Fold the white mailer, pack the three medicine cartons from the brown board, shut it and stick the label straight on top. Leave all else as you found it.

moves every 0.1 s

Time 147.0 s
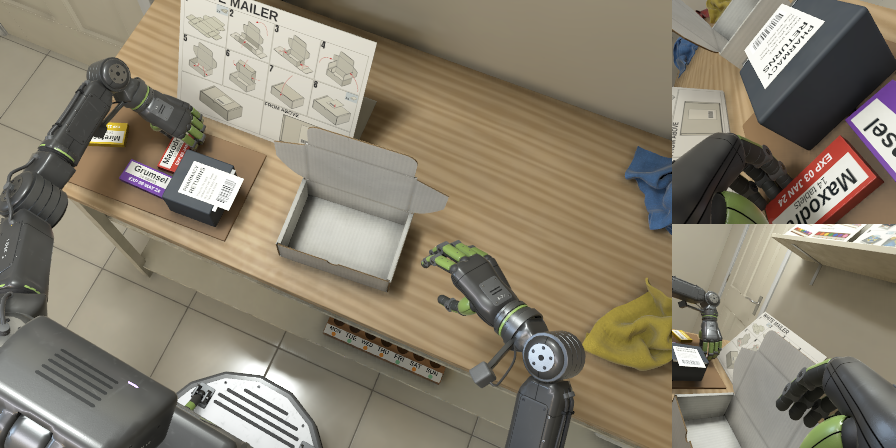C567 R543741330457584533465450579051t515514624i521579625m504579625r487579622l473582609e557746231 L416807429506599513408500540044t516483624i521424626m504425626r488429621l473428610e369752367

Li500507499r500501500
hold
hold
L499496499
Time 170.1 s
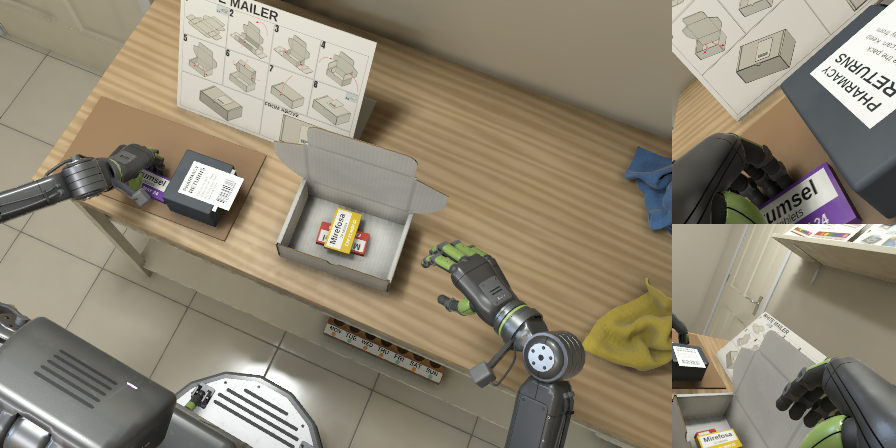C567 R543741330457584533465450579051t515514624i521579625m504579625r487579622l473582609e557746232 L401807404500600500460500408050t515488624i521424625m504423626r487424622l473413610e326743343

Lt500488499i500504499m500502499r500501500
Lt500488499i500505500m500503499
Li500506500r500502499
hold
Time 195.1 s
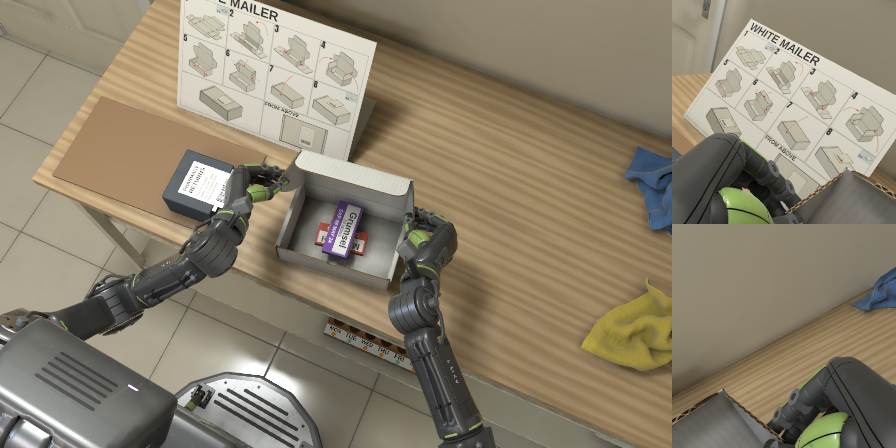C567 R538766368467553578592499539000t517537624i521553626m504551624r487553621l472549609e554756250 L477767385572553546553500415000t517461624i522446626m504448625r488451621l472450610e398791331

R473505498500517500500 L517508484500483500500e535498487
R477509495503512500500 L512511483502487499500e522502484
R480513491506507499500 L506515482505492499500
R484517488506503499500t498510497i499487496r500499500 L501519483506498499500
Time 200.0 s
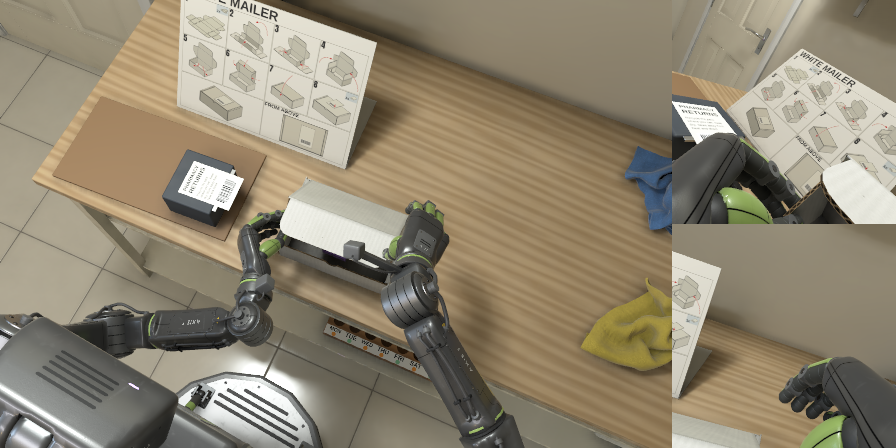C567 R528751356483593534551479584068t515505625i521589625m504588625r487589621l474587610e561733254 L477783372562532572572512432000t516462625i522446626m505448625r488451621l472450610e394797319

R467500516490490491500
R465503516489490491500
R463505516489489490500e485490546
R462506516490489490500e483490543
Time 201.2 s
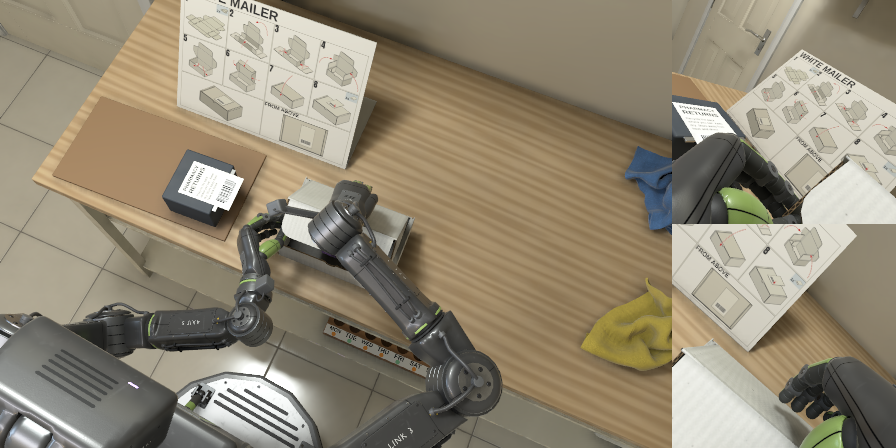C567 R505767367499600496528504596069t515505625i521589625m504588625r487589621l474587610e548732288 L477783372562532572572512432000t515462625i520446626m505448626r488451621l472450610e394797318

hold
Rt500500499
hold
hold
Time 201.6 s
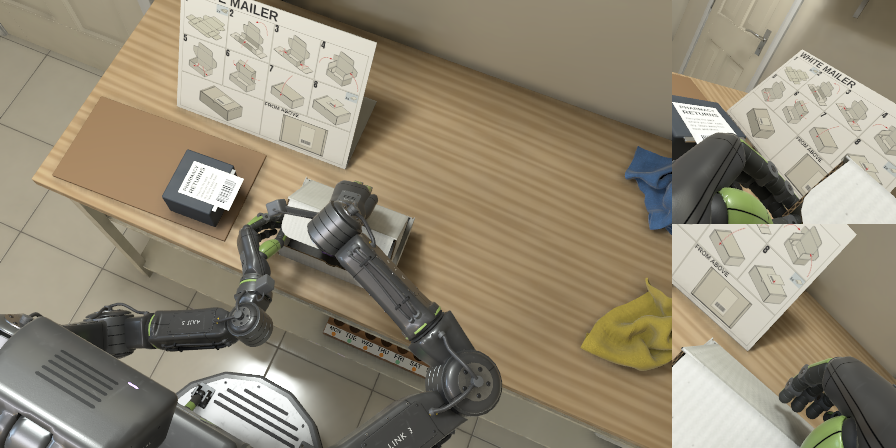C567 R505767367499600496528504596069t515505624i521589625m504588625r487589621l474587610e548732288 L477783372562532572572512432000t515462625i520446626m505448626r488451621l472450610e394797318

Rt500501500 L499498500t501490497m500501499
hold
hold
R498499499500501500500t500501501 Li500509496
R493499495500506500500 Lt500495499i500504499
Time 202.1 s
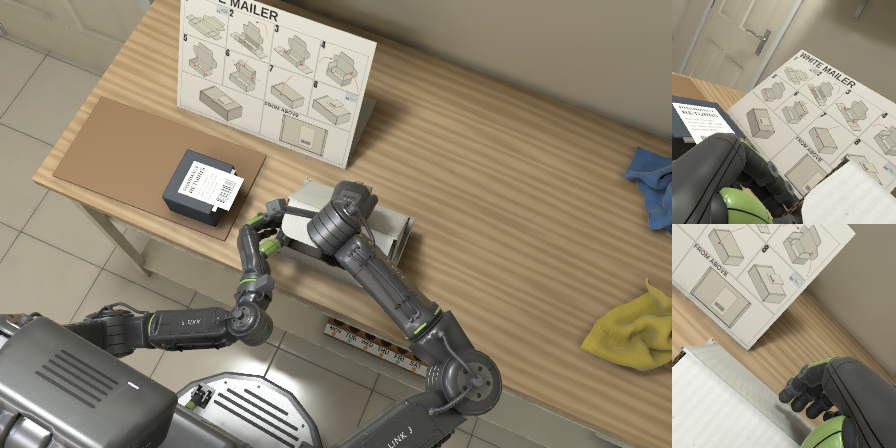C567 R505767367499600496530504595069t515505624i521589625m504588625r487589621l474587610e548732288 L477783372562532572572512432000t515462625i521446625m505448625r488451621l472450610e394797319

R488498492500509500500 L499499498t500501500i500499500m500499500
R491498494500507500500 L496499493t500503500i499498500m500497500r500497500l500497500
L492499489t500505500i500496500m500495500r500495500l500495500
R499499499t501501500 L484498487t500511499i500487500m500488500r500485501l500484500
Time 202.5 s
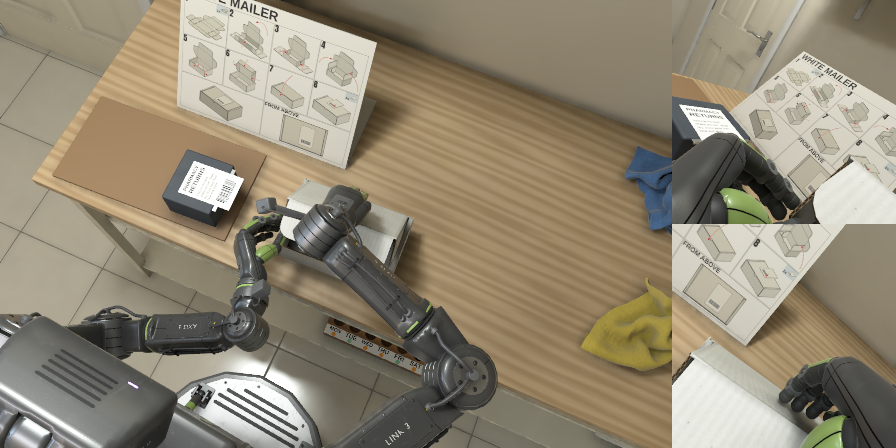C567 R502767365498600496538505593069t514505625i521589625m504588625r487589621l474587610e546732290 L475783369562532572572512432006t515465625i520444626m504445625r488449621l472447610e393797317

L477496489499501501500t500516499i500483499m500482500r500482501l500478500
Rt501501500 L475489504494503503500t500512499i500486499e479498508
L476484521488506505500t500507500r500489500l500489499e483494519
L484483528486508506500i501498500l500496499e491492524
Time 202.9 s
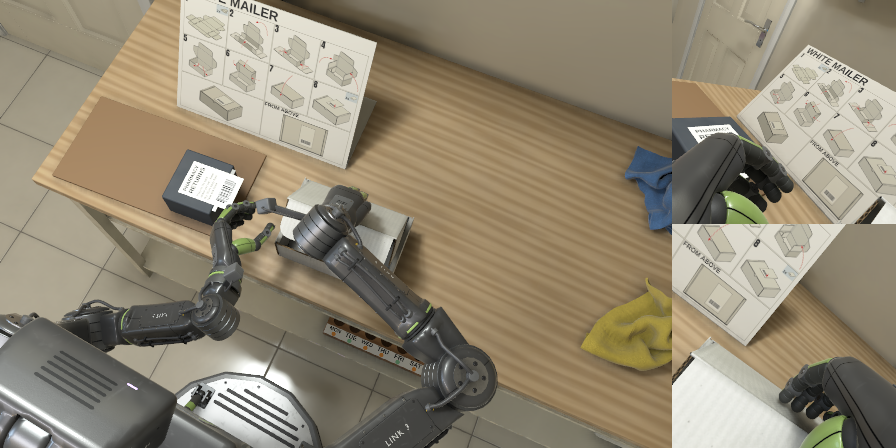C567 R502767365498600496538505593068t515506624i521589625m504588625r487589621l474587610e546732290 L465779371564541565568509428037t515479624i520427625m504428625r488431622l472426610e384797320

R499500500 L492486528486509507500r500496500
L502490529486509507500
L510493529486508507500
L515495531486508507500e521485529
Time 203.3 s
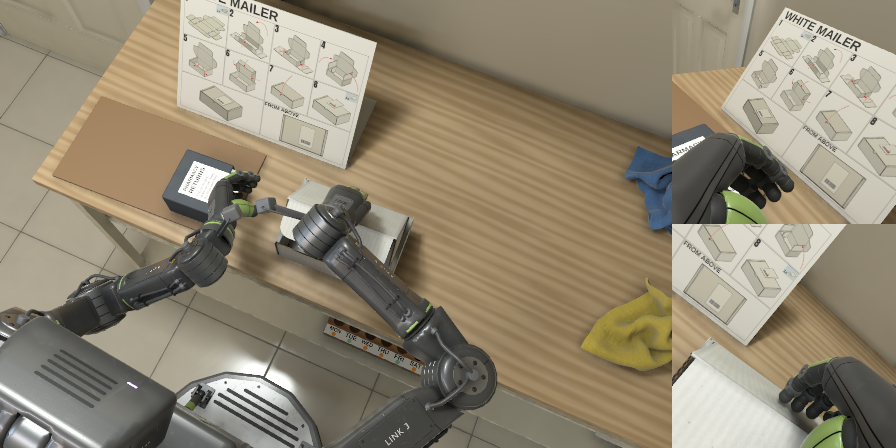C567 R502767365498600496537505593069t515505624i521589625m504588625r487589621l474587610e546732290 L467775385566562543556497418038t515480624i521427625m504427625r488427622l472424609e388792331

L517496533486508506500e522481531
L518496534486508506500e521477532
L520497533486509507500e518471536
L520499529486509507500e516468534
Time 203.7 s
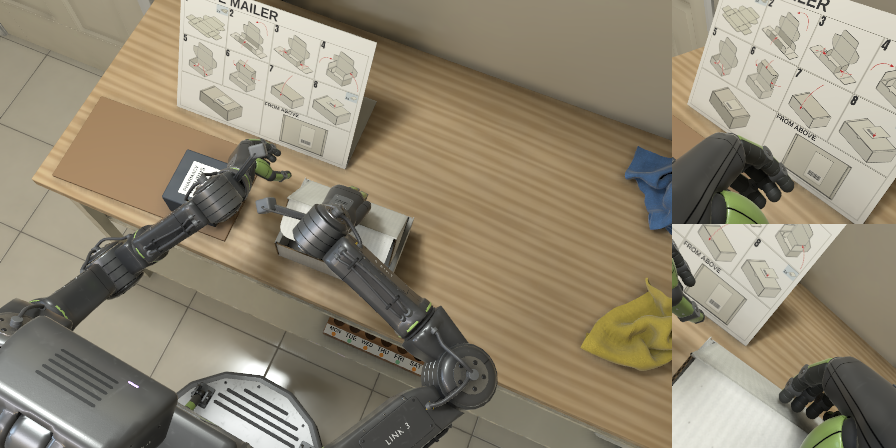C567 R502767365498600496537505593069t515505624i521589625m504588625r487589621l474587610e546732290 L475775399563575519546483413038t515480624i521427625m504427625r488427622l472424609e397782346

L520501525486508506500e516467530
L523506519486508506500e518468525
Rt502502500 L526512514486508507500e519468521
L529516510486508507500e522466518
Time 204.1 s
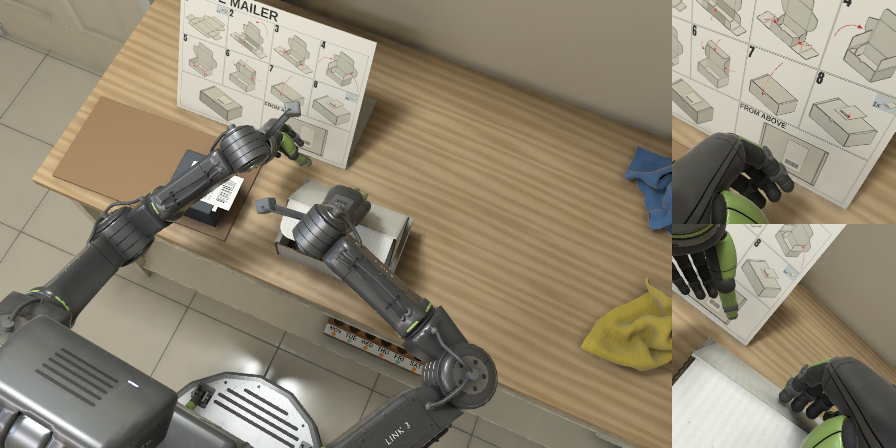C567 R502767365498600496537505593068t515505624i521589625m504588625r487589621l474587610e546732290 L484779406557582497538470413038t515480624i521427625m504427625r488427622l472424609e404768357

L530519507486508506500e528468512
L531522504487508506500
Rt501501500 L532524501488507506500
L529526494492505504500
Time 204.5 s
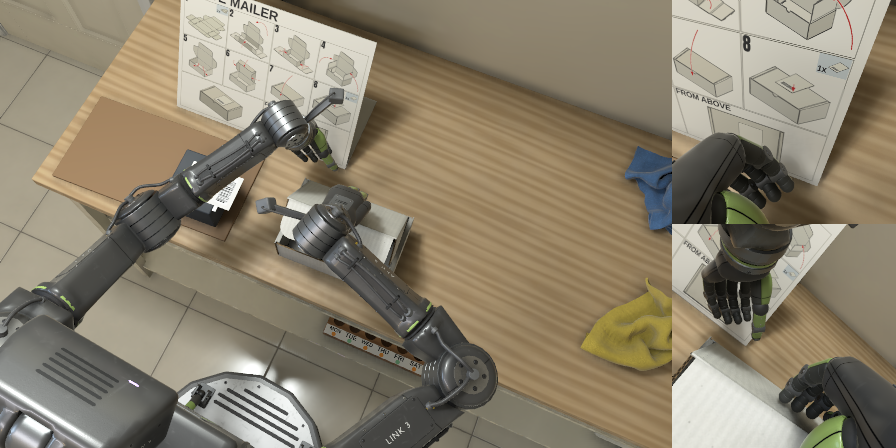C567 R502767365498600496537505593068t515505624i521589625m504588625r487589621l474587610e546732290 L500789408547583471531454417038t515480624i521427625m504427625r488427622l472424609e419754359

L523527486
L515523484e509503493
L507515486e501503498
L500508489
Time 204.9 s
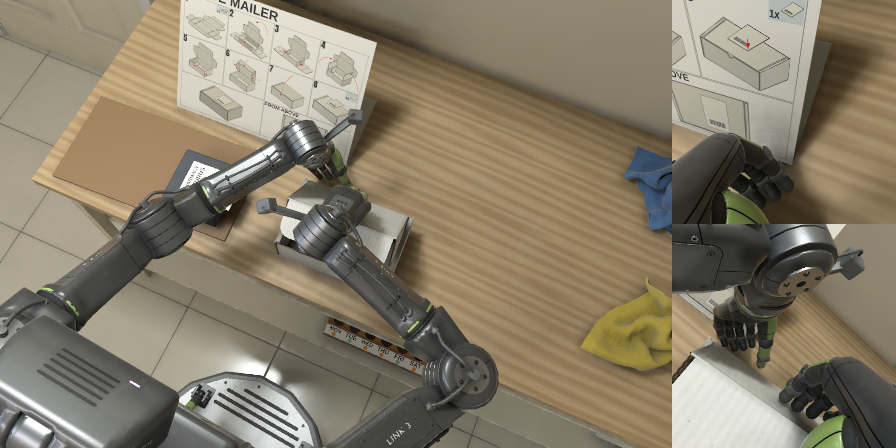C567 R502767365498600496537505593068t516506624i521589625m504588625r487589621l474587610e546732290 L506798402546584470531453417038t515480624i521427625m504427625r488427622l472424609e424754356

Rt500501500 L497505490
L497502493
hold
hold
hold
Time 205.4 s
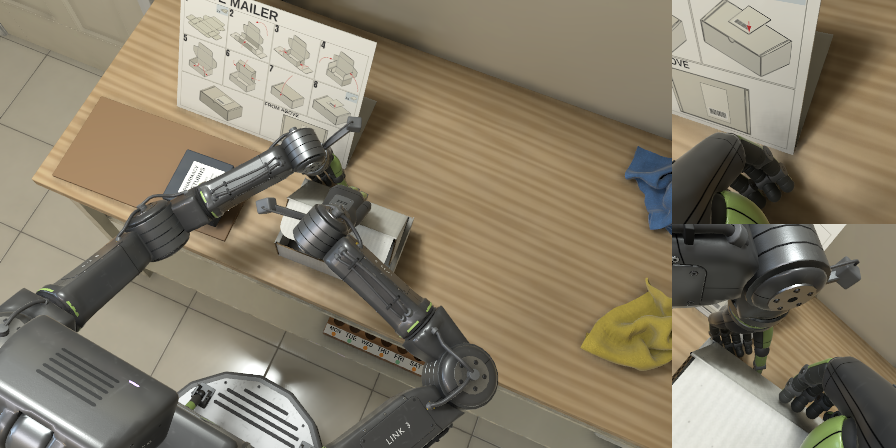C567 R502767365498600496538505593068t515505624i521589625m504588625r487589621l474587610e546732290 L505799399546584470531454417038t515480624i521427625m504427625r488427622l472424609e423757356

hold
R499501500505500498500t500509500i500493500m500493500r500492500l499497499
R499502500510499496500t500513500i500488500m500488500r500488500l499492499
R499503500513499494500t500513500i500488500m500488500r500488500 L497498497
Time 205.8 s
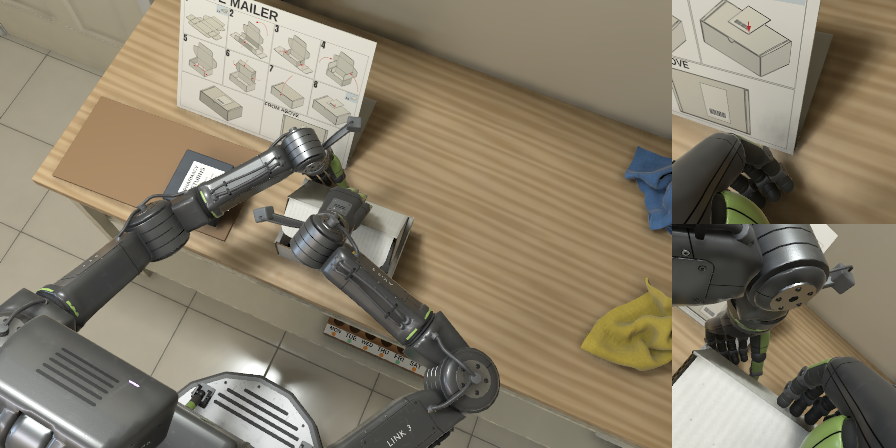C567 R502768365502600506537494593056t515511624i521581625m504581626r487580621l473581609e547733288 L505799399546584470531453417037t516479624i521427625m504427625r488427622l472424609e423757356

R499503500514500494500t500507500i500498500m500500499r500497500l499499500 L496497496
R499503500514500495500l500502500 L496498497t499501500
R499503501513500495500t501509499i500498499m500499499r500497500l500497500e503507493
R499502501512500495500i500496500r500496500 Lt497503500
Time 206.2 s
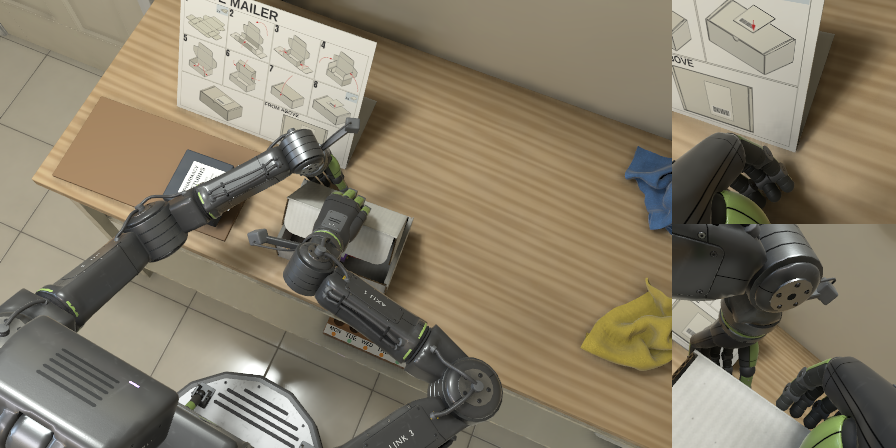C567 R502769366510596525536473589050t515515624i521578625m504580625r487577621l473579609e549737285 L504799399546584470531454417036t517478624i521427625m504427625r488427622l472424609e422758356

R499501501510500496500
R499501501507500497500 Lt496504500
R499501501505500498500t501504500
R499500500503500499500 Lt495504501
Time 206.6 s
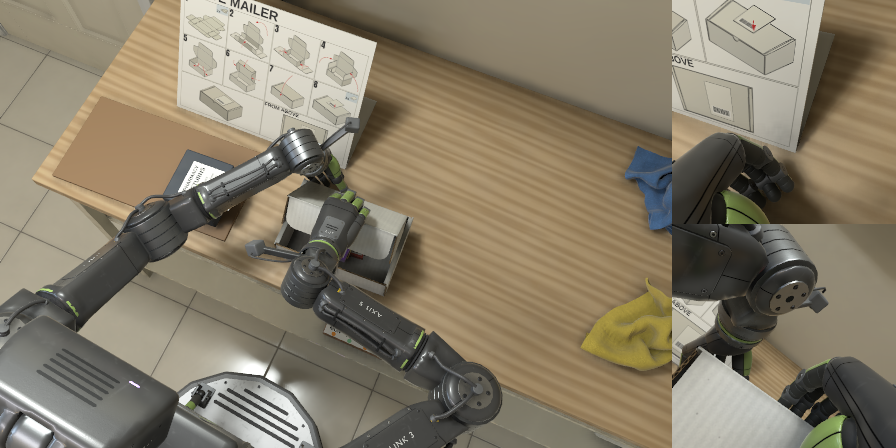C567 R502769367513593534534464587045t514517624i521576625m504578625r487575621l472577609e549739283 L504799399546584470531454417036t517478624i521427625m504427625r488427622l472424609e422758356

Lt495505501
hold
Lt495505500
R500501500501500499500
R499503498504499498500 Lt495505500
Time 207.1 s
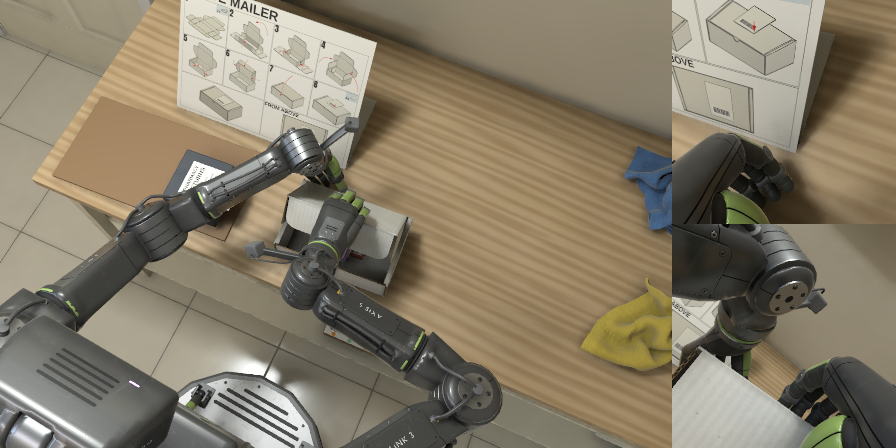C567 R502769367514593535534462586045t514518624i521576625m504578625r487575621l472577609e549740283 L504799399546584470531454417037t516479625i521427625m504427625r488427622l472424609e422758356

R497506495507499497500
R496512491509499497500 L499500498500500500500
R495516488510500496500
R495516488509500496500 Lt496505500
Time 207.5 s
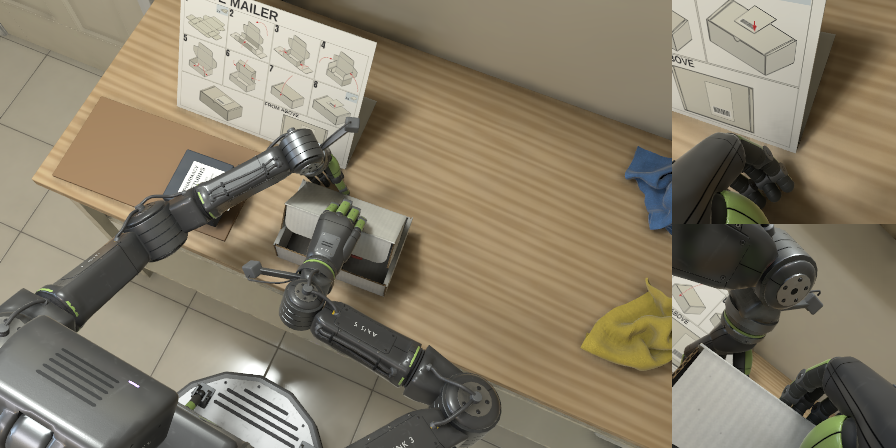C567 R502772365517588545531452582043t515519624i521577625m504578625r487575621l472577609e549745279 L504799399546584470531454417037t515479625i521427625m504427625r488427622l472424609e422758356

R495515491507500497500t501504500i500495499m500497500l500496500
R496515493506500498500e499511494
R497516494505500498500
R497515495t501506499
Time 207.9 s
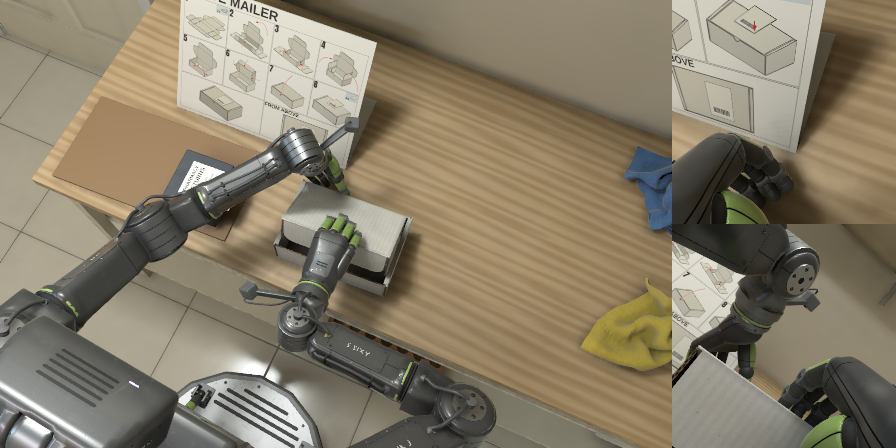C567 R500778361521581555529442576042t514519624i521576625m504576625r487575621l472573609e549751276 L504799399546584470531453417038t514479625i521427625m504427625r488427622l472424609e422758356

R498513495499500501500i500497500
R498510495492500503500
R498509495485500505500 L498499499
R498509495482501506500m500498500 L497493505500499500500t497506499
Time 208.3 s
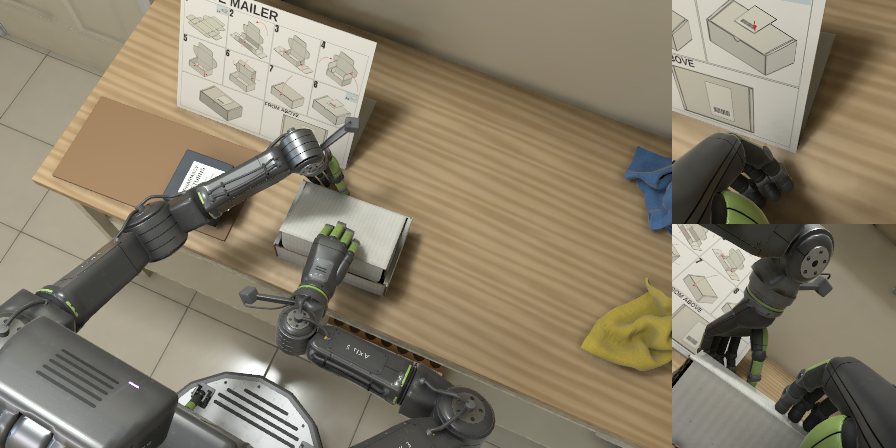C567 R499783359518585550530447579041t515520624i521575625m504576625r487575621l472573609e549751276 L504799399546584470531454417037t514479625i521427625m504427625r488427622l472424609e422758356

R498511495481501507500t500503500i500497500e501489508 L495486512
R498510497481500507500t500503500i500496500m500497500l500498500e501487509 L488479514t501501500
R499509498482500507500t499495501i500500501m500498500l500504500 L480474513t503496500
R499509499485500506500 L474470513
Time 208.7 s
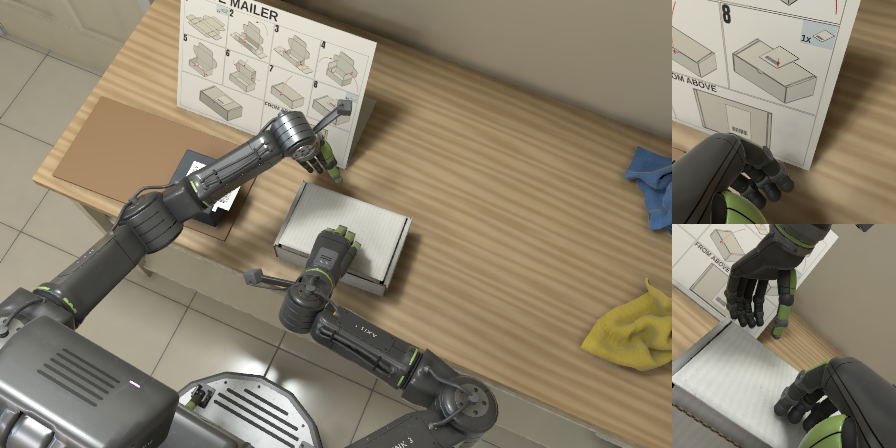C567 R498788357508597521535478591035t515524624i521574625m504575625r487575621l472573609e549747279 L499791405546584471532453417041t513483624i521427625m504427625r488427622l472424609e419754359

R499508500488500504500t500495501i500501500m500499501 L470469510
R499505500493500502500 L467469503502506501500
L465469496505512501500
Ri500499500 L464470493506514501500
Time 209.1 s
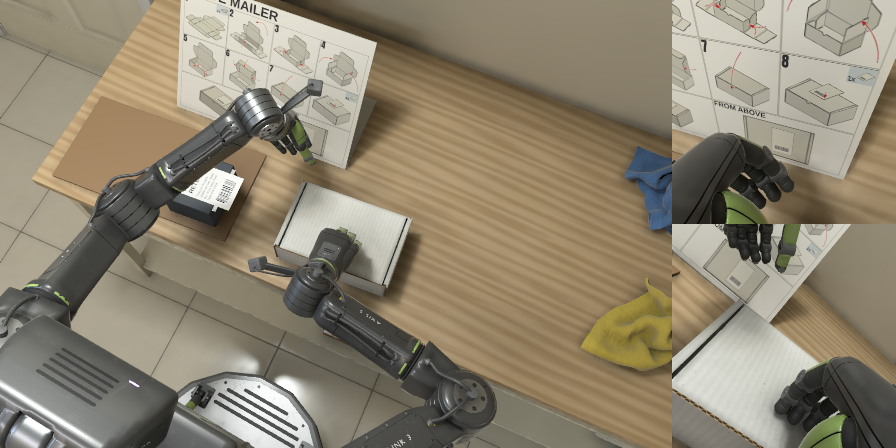C567 R498790356504599510535489593041t515519624i521575626m504574625r487575621l472577609e548746281 L487779407544585470527456414039t515481624i521427625m504427625r488427622l472424609e408754364

L464469493506514502500
L464469493505514502500e468492510
Ri500499500m500501500 L464469493505514501500
L464469493506514501500
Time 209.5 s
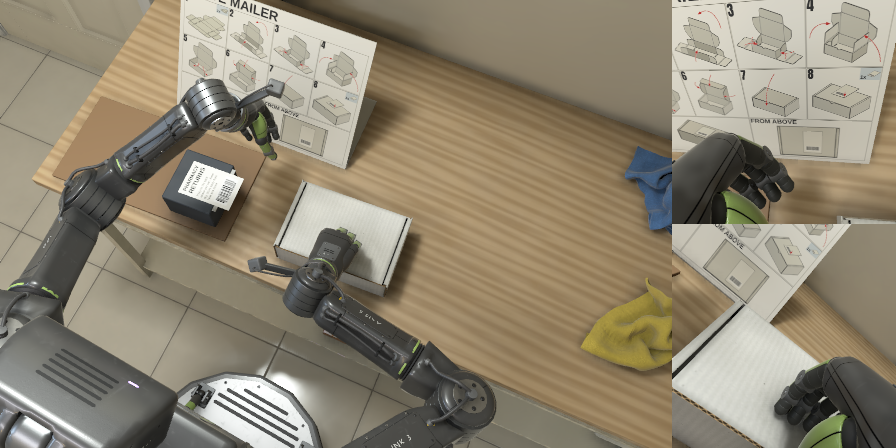C567 R498790356504599510535489593041t515519624i521575626m504574626r487575621l472577609e548746281 L471766404536588470509464407039t515480624i521427625m504427625r488427622l472424609e393752368

L464469493506514502500e464481508
L465469492506514502500e458472509
Ri500498500 L464469492505514501500e457470506
L464469492505514501500e462473502
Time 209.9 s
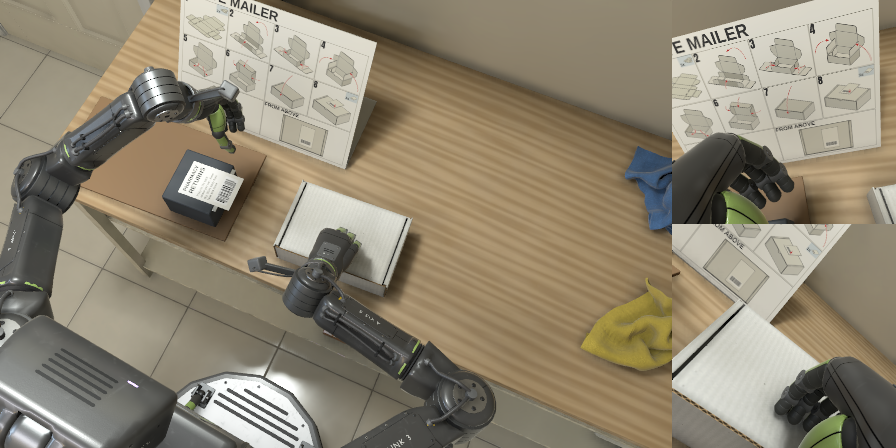C567 R498790356504599510536489593041t515519624i521575626m504575625r487575621l472577609e548746281 L453751401527592472487475404039t515480624i521427625m504427625r488427622l472424609e375742371

L464468493505514501500e467480498
Ri500498499 L465469493506514502500e468480496
L468471493505513502500e470478495
Rm500499500 L480482494503508501500
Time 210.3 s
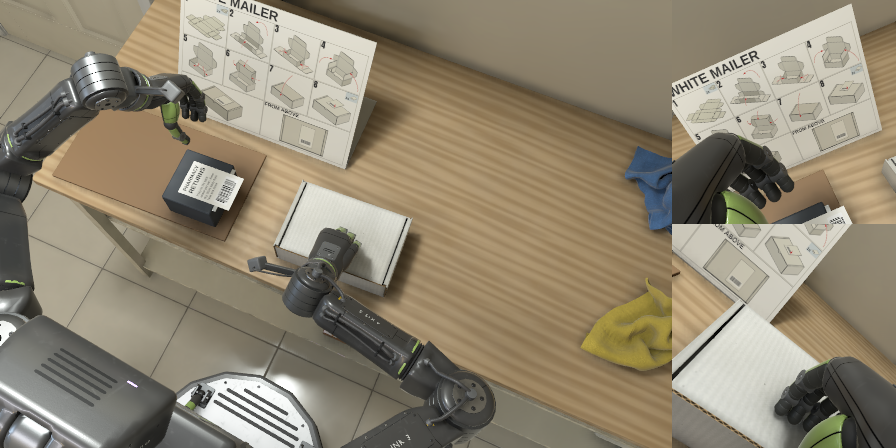C567 R498790357504599510536489593041t515519624i521574625m504575625r487575621l472577609e548746281 L439739398520595475470482406039t515480624i521427625m504427625r488427622l472424609e360732369

Rm500499500
Ri500501501 L501499499
hold
hold
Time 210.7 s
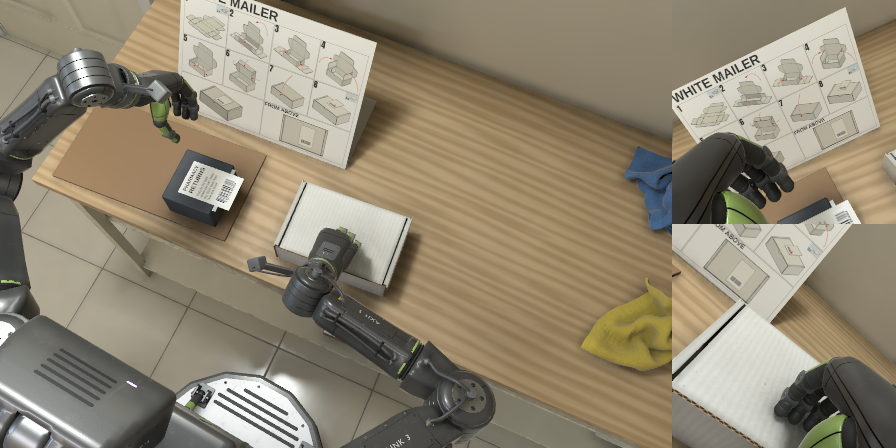C567 R498790356504599510535489593040t515519624i521573625m504574625r487575621l472577609e548746281 L436737397518595475465483408039t515480624i521427625m504427625r488427622l472424609e359731369

Ri500502500
hold
Ri501502500 L501499498
hold
Ri501502501m500501500
Ri500502501
hold
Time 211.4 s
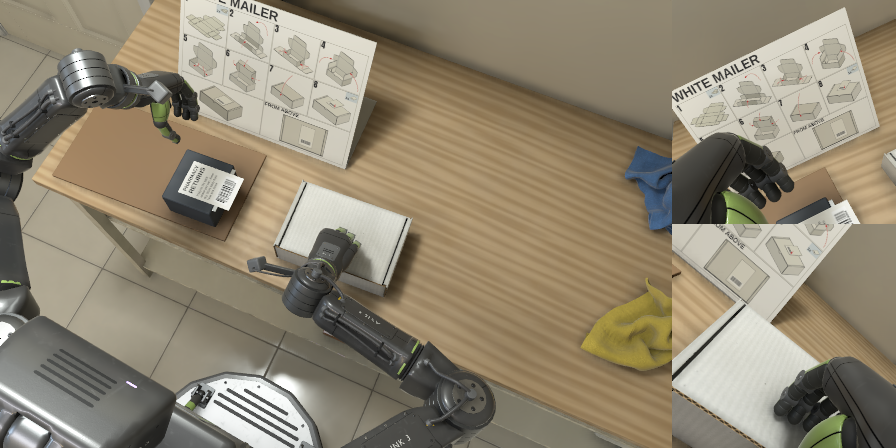C567 R498790356504599510535489593040t515519624i521574626m504575625r487575621l472577609e548746281 L436736397518595475466483408039t515480624i521427625m504427625r488427622l472424609e359731369

R500497499t500504500i500499500m500499500r500497500l500497500 Lt500496500i500504500m500504500r500505500l500506500
R501490499t501513498i500494499m500496500
R501484500t501522495i500488498m500494499 Lt500496500i500504500m500504500r500505500l501506500
R501481499t502523493i499487497m500492498 Lt500497500i500504500m500504500r500505500l501506500
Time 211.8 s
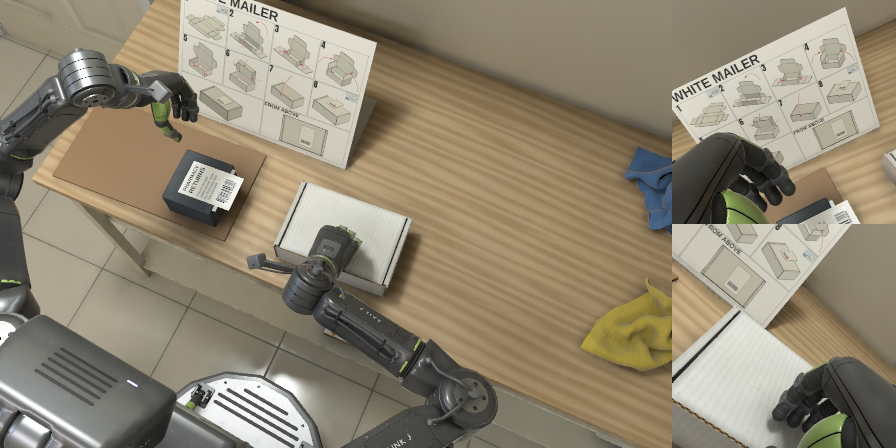C567 R498786356504599510535490593018t516535622i521565624m504570625r487572621l472574609e549744281 L436737397518595475466483408030t515477624i521431625m504431625r488432622l472431609e359731369

R496484501502497501500t499491502i500503501m500500501 Lt500497500i500504500m500504500r500505500
R490491506505491502500m500503501 Lt500497500i500504500m499504500r500505500l500505500
R487496508507486503500 Lt500496500i500504500m499504500r500505500l500504500
R487497508508485504500i500503500e505500491 Li500504500m500504500r500505500l500504500
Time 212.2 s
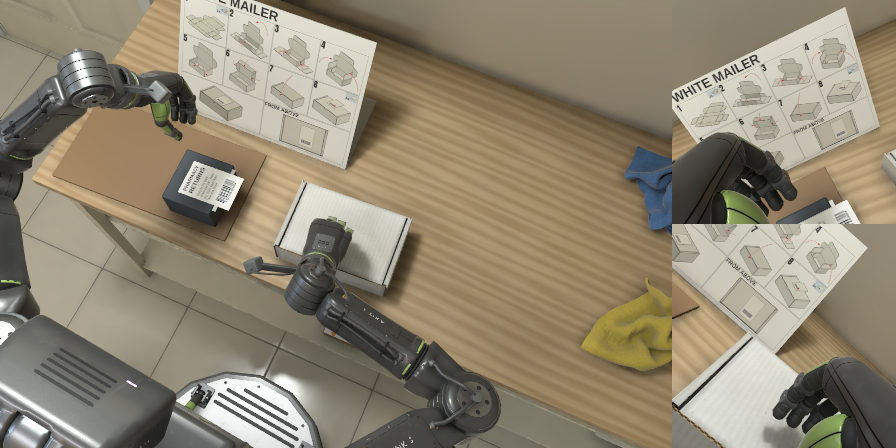C567 R494783360498598518521483596033t515523625i521570626m504571625r487572621l472574609e550744280 L436737397518595475466483408022t515473624i521436625m504437625r488438622l473437609e359731369

R487497508508485504500t500498500 Lt500496500i500504500m500504500r500505500l500504500
R487497509508485504500 Lt500496500i500504500m500504500r500505500l500504500
R487498509508486504500 Lt500496500i500504500m500504500r500505500l500504500
R488498509508486504500 Lt500496500i500504500m500505500r500505500l500504500
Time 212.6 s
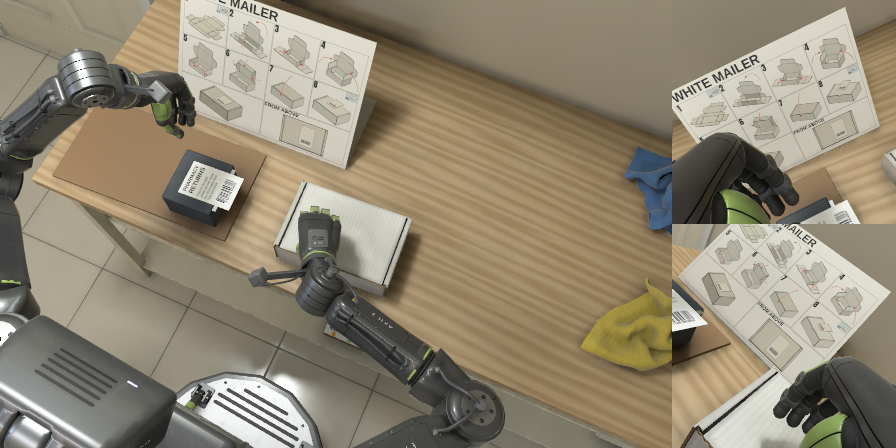C567 R488782364489596527503474596034t515522625i521571625m504572625r487572621l472574609e551744277 L436737397518595475466483408013t515469624i521440625m504441625r488444622l473441609e359731369

R488497510508485504500 Lt500496500i500504500m500505500r500505500l500504500
R487498510508485504500 Lt500496500i500504500m500505500l500504500
R487499510508485504500 Lt500496500i500504500m500505500l500504500
R488499510508485504500 Lt500496500i500505500m500504500l500502500
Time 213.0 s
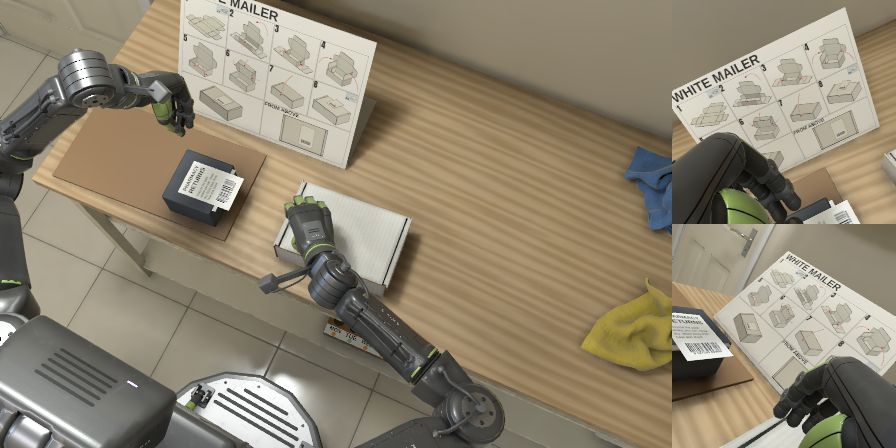C567 R481781370475591535481461590035t515522625i521571625m504572625r487572621l472574609e551745276 L436737397518595475466483408002t515464624i521446625m504448625r488449622l472447609e359731369

R488498510508485504500e500493505 Lt500496500i500504500
R487499510508485504500e499490509 Lt500496500i500503500
R487499510508485504500e497487513 Lt500496500
R488500510508486504500e496481517 Lt500499500
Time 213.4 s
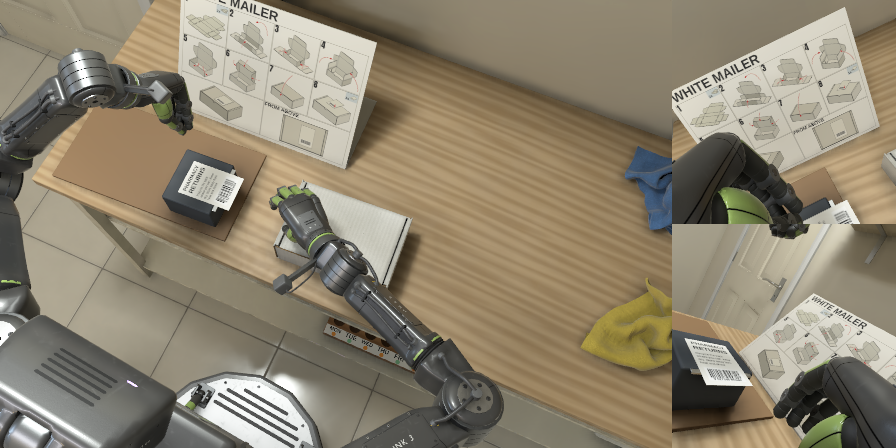C567 R476781374464585538466450580035t515522625i521571625m504572625r487572621l472574609e550741280 L436737397518595475466483408000t515460624i521448626m504450625r488449622l472447609e359731369

R488501511508486505500 Lt501490497i499507498m500503499
R488502510508485504500 Lt503477490i498514494m501506497
R488501510509485504500 Lt503473486i498516492m501507496
R488502510508486504500 Lt503482492i499511495m500504498
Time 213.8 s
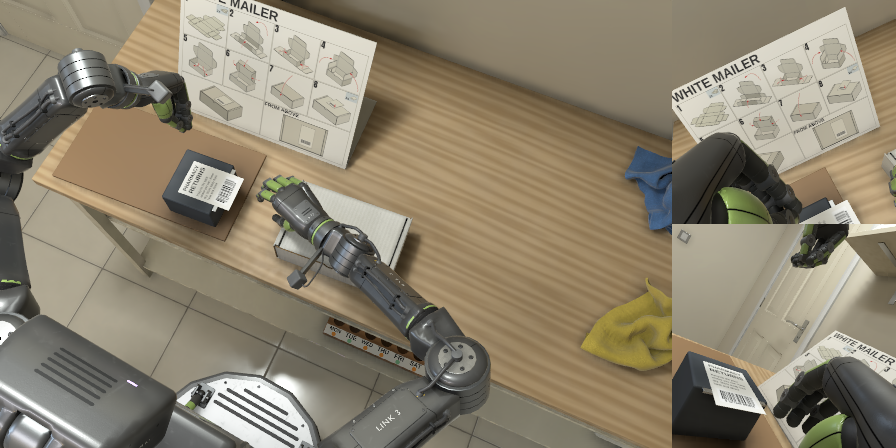C567 R469782380448577538452437561035t515522625i521571625m504572625r487572621l472574609e546731290 L436737397518595475466483408000t515455623i522449626m504451624r488449622l472447609e359731369

R488503510508485504500 Lt502493497i500506497m500501499
R487503509508485504500 Lt500502500i499502499m500499500
R487504509508485504500
R487504510508485504500
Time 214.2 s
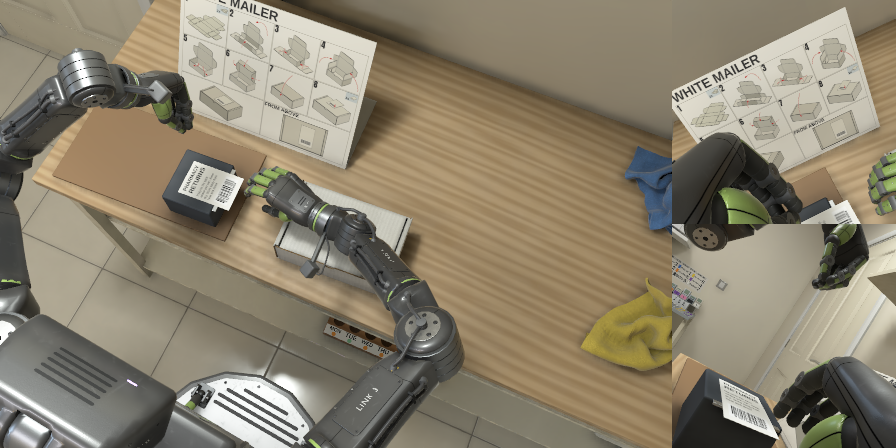C567 R463784385436569534444428541035t515522625i521571625m504572625r487572621l472574609e536731301 L436737397518595475466483408000t515458623i521448625m504450624r488449622l472447609e359731369

R486503510508485503500
R486504510508485503500
R490503507506489503500 Lm500501500
R496500502503495502500
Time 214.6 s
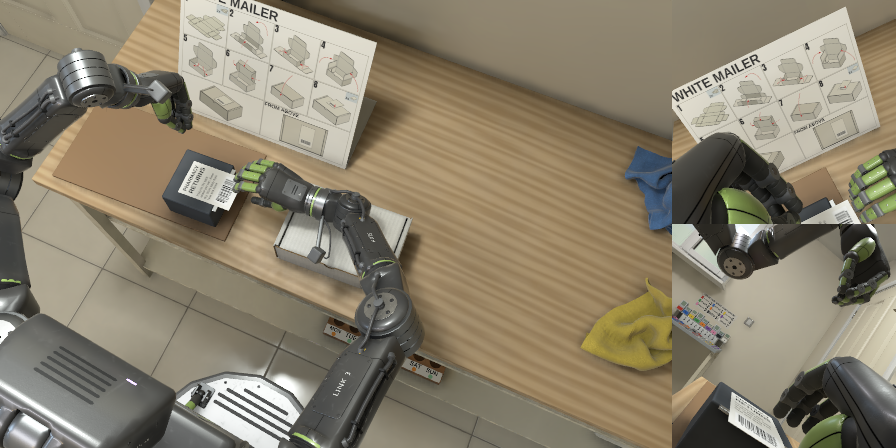C567 R457786389428563527441423523035t515522625i521571625m504572625r487572621l472574609e523738310 L436737397518595475466483408000t515458623i521448625m504450624r488449622l472447609e359731369

hold
hold
hold
hold
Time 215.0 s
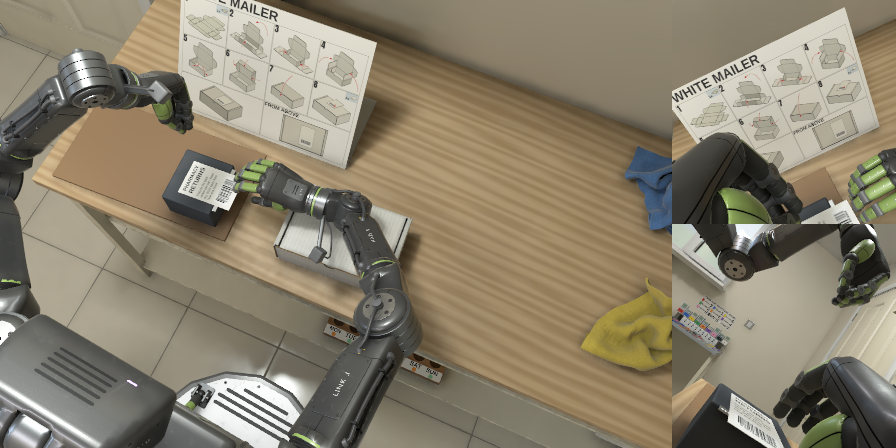C567 R457785389427563527441422522035t515522625i521571625m504572625r487572621l472574609e522738310 L436736397518595475466483408000t515458623i521448625m504451625r488449622l472447609e359731369

hold
R501499498
hold
hold
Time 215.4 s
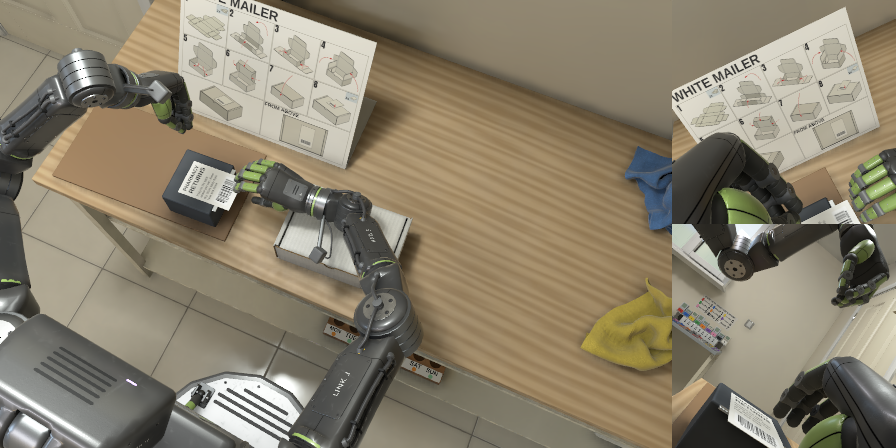C567 R458785389427563527441422522035t515522625i521571625m504572625r487572621l472574609e522738310 L436737397518595475466483408000t515458623i521448625m504451625r488449622l472447609e359731369

hold
R492504501499500497500
R485509504498500494500
R484507504498500495500
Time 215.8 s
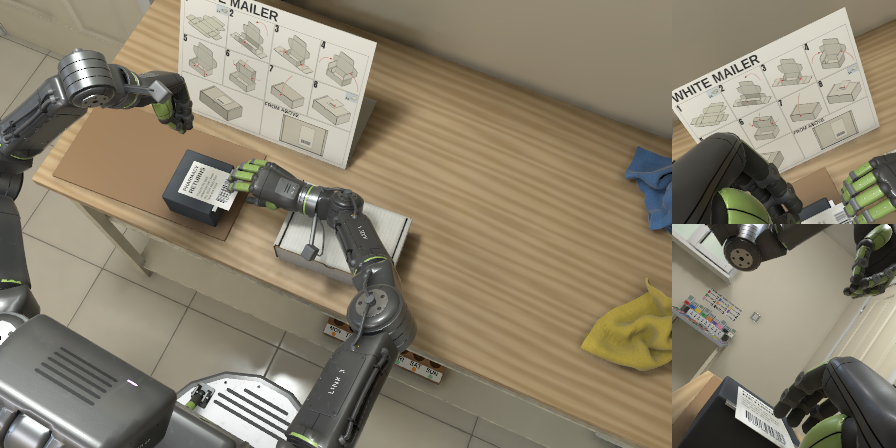C567 R453788390430567526437426524035t515522625i521571625m504572625r487572621l472574609e520738312 L436737397518595475466483408000t515458623i521448625m504451625r488449622l472447609e359731369

R488502503
R491499502500501499500
R492499502 Lt501498500i500503499
R495499500 Lt501497500i499504499
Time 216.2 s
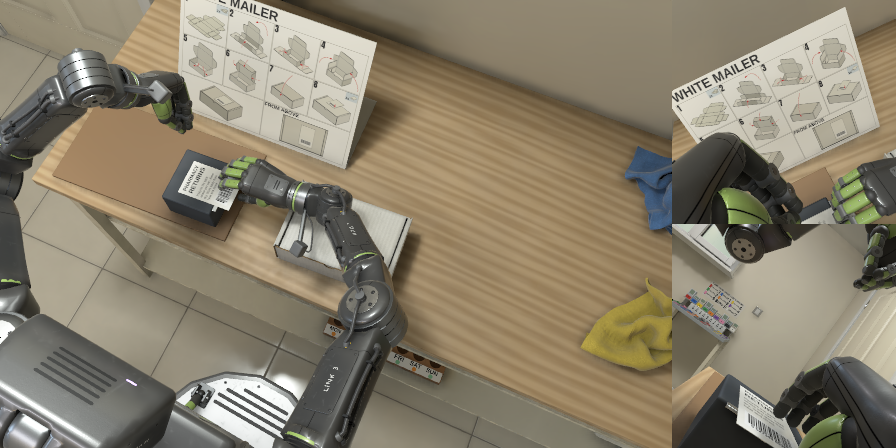C567 R450789391432568526436427525035t515522625i521571625m504572625r487572621l472574609e516738313 L436737397518595475466483408000t515459623i521449625m504451625r488449622l472447609e359731369

R498499499
hold
hold
Li500503499
Lt500498499
hold
R501499498
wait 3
Rt500506500i500495500m500495500r500495500l500495500
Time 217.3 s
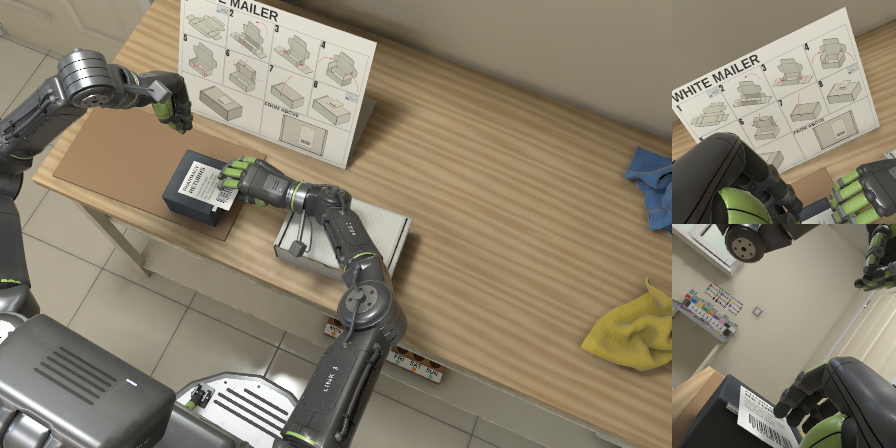C567 R449789392432568526436427525035t515522625i521571625m504572625r487572621l472574609e516738313 L436737397518595475466483408000t515459624i521449626m504451625r488449622l472447609e359731369

hold
Ri500495500m500495500r500495500l500495500
Rt500505500i500495500m500495500r500495500l500495500
Rt500505500i500495500m500495500r500495500l500495500
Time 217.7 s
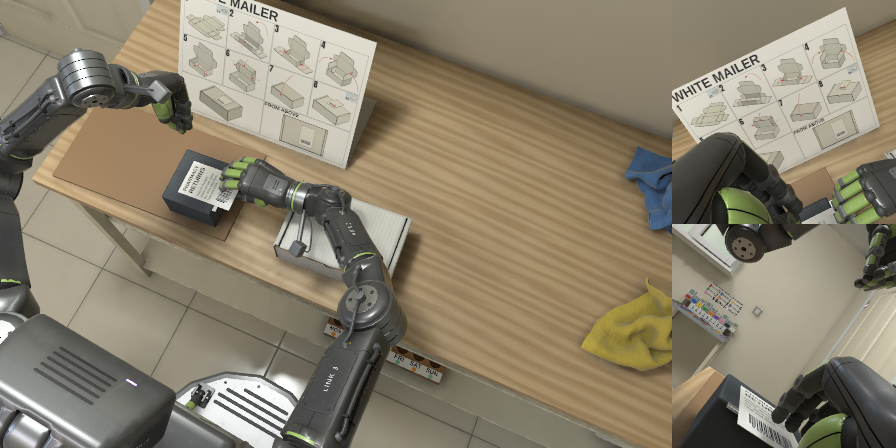C567 R449789392432568526436427525022t515528625i521565625m504566625r487565621l472568609e516738313 L436737397518595475466483408000t515459624i521449626m504451625r488449622l472447609e359731369

Ri500495500m500495500r500495500l500495500
Rt500505500i500495500m500495500r500495500l500495500
Rt500505500i500495500m500495500r500495500l500495500
Rt500505500i500495500m500495500r500495500l500495500
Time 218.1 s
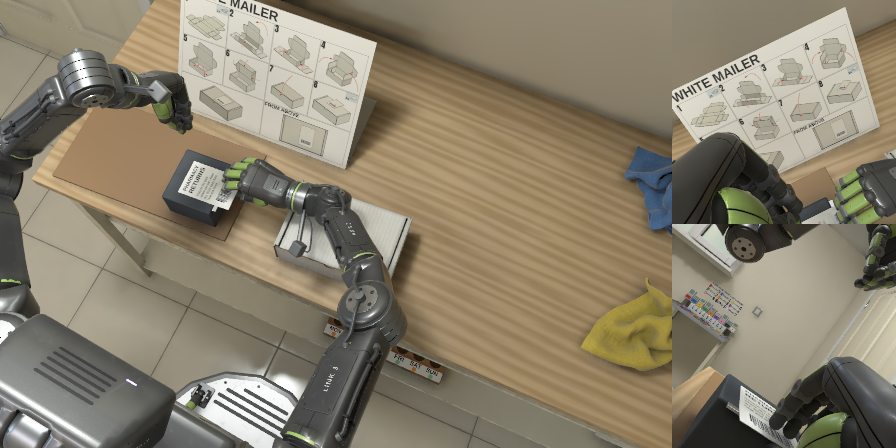C567 R449789392432568526436427525010t515534625i521559625m504559625r487559622l472561609e516738313 L436737397518595475466483408000t515459624i521449626m504451625r488449622l472447609e359731369

Rt500505500i500495500m500495500r500495500l500495500
Rt500505500i500495500m500495500r500495500l500495500
Rt500506500i500499500m500499500r500495500l500495500
R500499498t500504499i500497499m500498499r500495500l500494500
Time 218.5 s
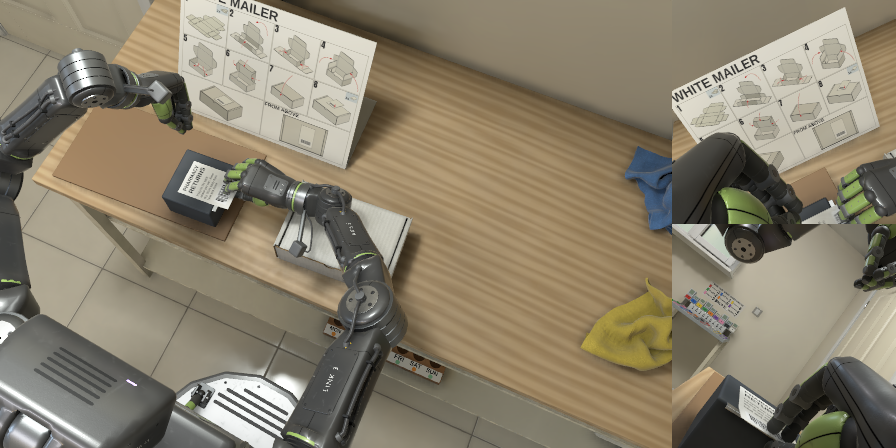C567 R449789391432568526437427525004t515537626i521556626m504556626r487553622l472555609e516738313 L436736397518595475466483408000t515459624i521449626m504451625r488449622l472447609e359731369

Rt501510497i500494498m500496498
Rt501509496r501498499
Rt501511496i500494498r501497499l500498500
Rm500496499
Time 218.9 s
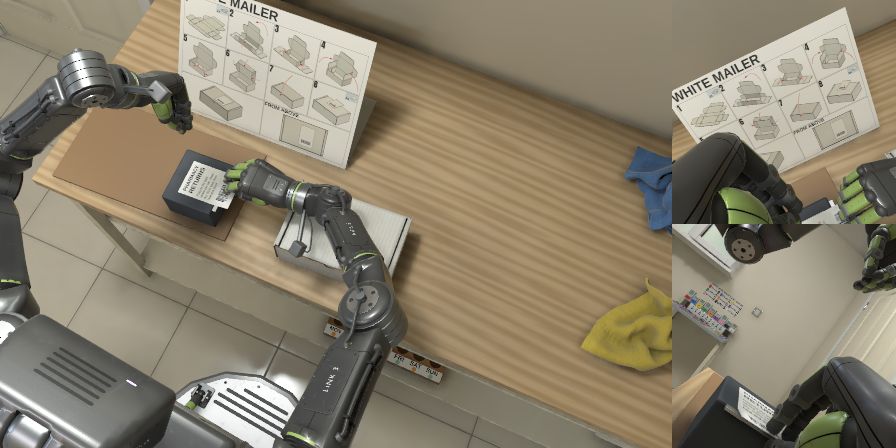C567 R449788391431568527437427524001t515539624i521554626m504555626r487552622l472551609e516738313 L436737397518595475466483408000t515459624i521449626m504451625r488449622l472447609e359731369

Rt501510497i499494498
Rt501511497i499493498
Rt501512496m501495498
Rt502513496i499492497r501496498
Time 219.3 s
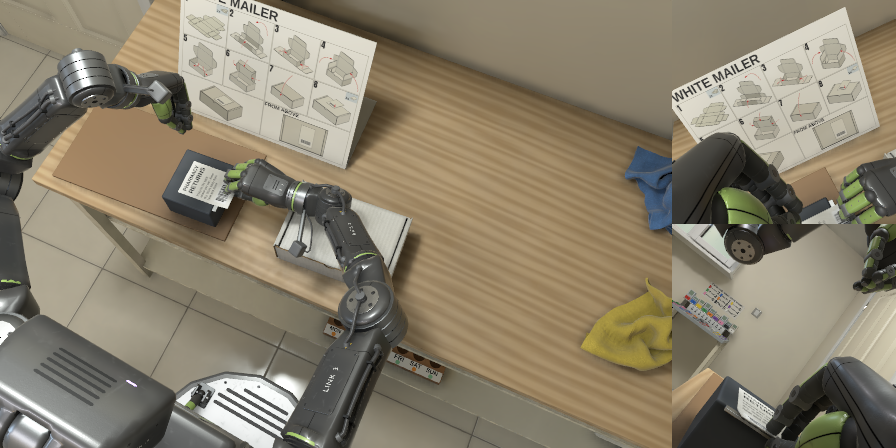C567 R449788391431568527437426524000t515539625i521554626m504555626r487552622l472550609e516738313 L436737397518595475466483408000t515459624i521449626m504451625r488449622l472447609e359731369

Rt502514495
hold
hold
R500500498
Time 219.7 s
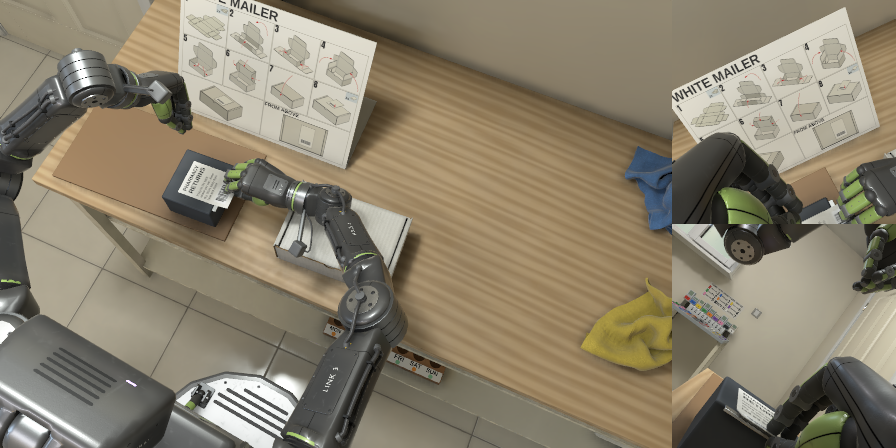C567 R449788392431568527437426524000t515540624i521554626m504555626r488552622l472550609e516738313 L436737397518595475466483408000t515459624i521449626m504451625r488449622l472447609e359731369

R500496498500500500500
R500491498501500503500t501514495i500491496m500495497
R499485499502500506500
R498478499503500508500
